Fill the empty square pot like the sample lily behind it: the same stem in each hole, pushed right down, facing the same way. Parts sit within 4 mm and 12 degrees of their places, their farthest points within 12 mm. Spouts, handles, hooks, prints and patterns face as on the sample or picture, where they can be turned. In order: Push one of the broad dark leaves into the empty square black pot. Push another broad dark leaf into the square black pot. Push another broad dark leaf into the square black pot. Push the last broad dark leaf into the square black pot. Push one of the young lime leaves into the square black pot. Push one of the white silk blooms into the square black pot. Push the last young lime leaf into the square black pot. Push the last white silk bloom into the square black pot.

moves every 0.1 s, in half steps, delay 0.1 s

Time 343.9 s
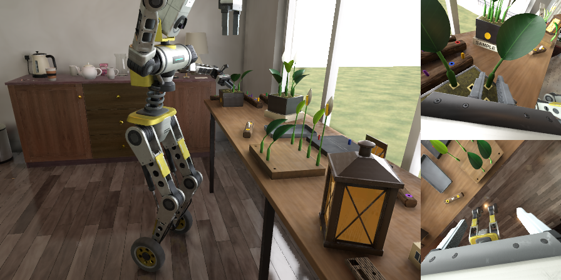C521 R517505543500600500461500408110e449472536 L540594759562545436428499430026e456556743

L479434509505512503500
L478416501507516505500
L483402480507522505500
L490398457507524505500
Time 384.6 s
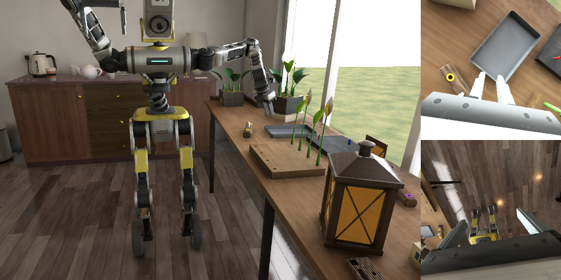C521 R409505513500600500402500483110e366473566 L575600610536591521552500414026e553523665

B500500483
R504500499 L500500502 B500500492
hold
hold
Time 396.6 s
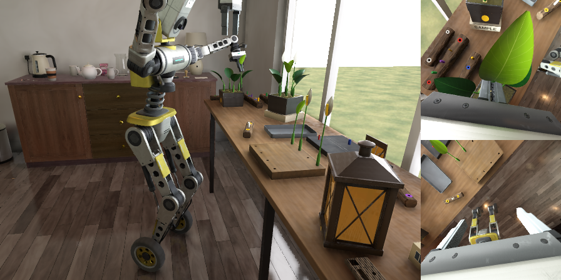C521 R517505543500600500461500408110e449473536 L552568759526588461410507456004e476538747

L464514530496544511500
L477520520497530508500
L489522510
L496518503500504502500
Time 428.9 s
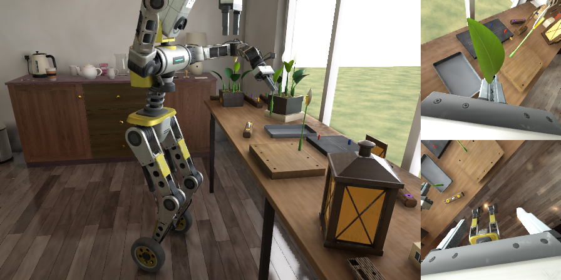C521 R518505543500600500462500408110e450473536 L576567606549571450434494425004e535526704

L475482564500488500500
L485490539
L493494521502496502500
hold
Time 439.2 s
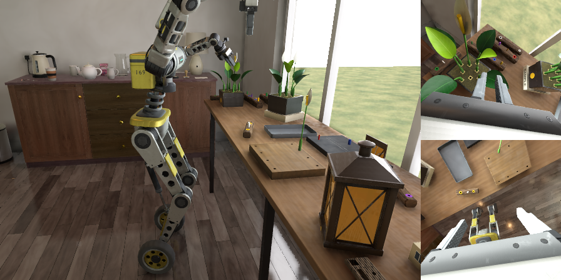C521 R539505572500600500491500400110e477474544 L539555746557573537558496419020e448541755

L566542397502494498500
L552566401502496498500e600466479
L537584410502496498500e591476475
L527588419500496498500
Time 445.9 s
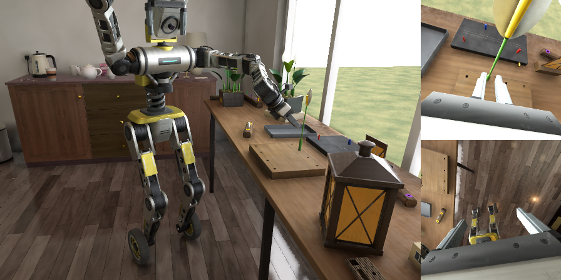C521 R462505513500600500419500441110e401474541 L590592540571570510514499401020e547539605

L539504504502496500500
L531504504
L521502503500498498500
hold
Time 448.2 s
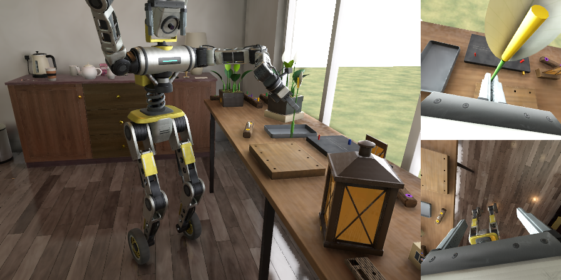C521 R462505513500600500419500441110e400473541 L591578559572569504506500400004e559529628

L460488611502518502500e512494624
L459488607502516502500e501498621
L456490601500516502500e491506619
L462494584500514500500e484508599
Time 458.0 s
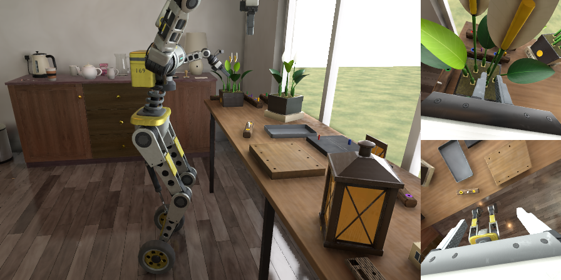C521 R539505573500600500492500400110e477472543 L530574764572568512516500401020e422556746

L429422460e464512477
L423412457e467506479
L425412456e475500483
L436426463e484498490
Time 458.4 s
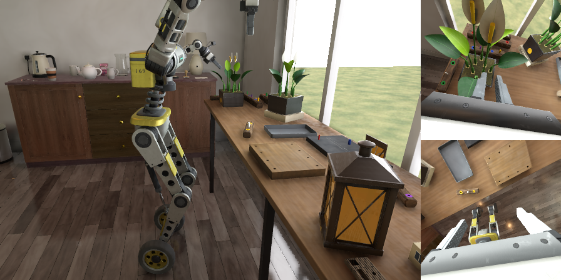C521 R539505572500600500492500400110e477473544 L516559757572568512516500401020e414558741

L452446473e491498495
L471466482
L484480490
hold
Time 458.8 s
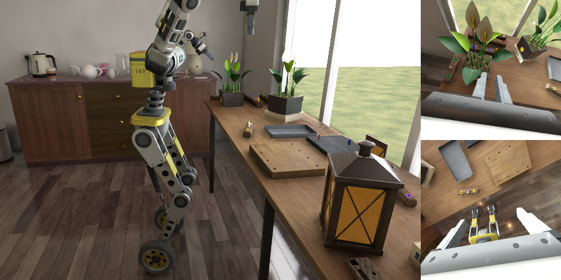C521 R539505572500600500492500400110e477473544 L505546751572568512516500401020e412557739

hold
hold
hold
hold
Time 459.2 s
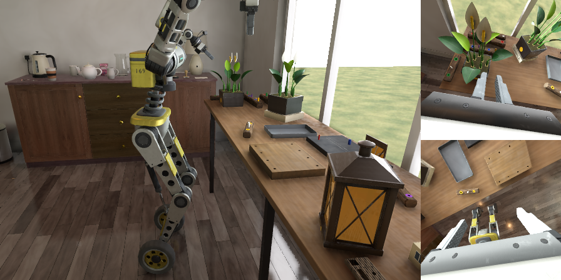C521 R539505573500600500492500400110e477473544 L504546750572568512516500401020e412557739

hold
hold
hold
hold
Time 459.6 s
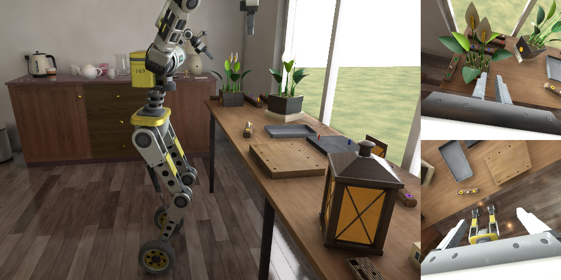C521 R539505573500600500492500400110e477473544 L504546750572568512516500401020e412557739

hold
hold
hold
hold
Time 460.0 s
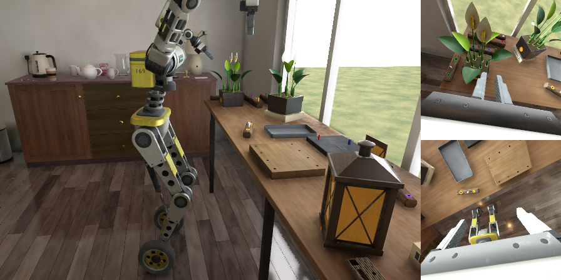C521 R539505573500600500492500400110e477473544 L504546750572568512516500401020e412557739

done
